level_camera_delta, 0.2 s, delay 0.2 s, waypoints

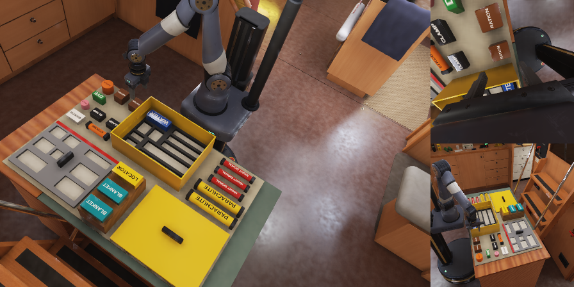R -137 1042 954, 3 100 2, 52 -3 85, 71. Base. Camera 1191, 16 81 56, 98 -19 0

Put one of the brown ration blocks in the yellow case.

R485561512499501502500 B501500500
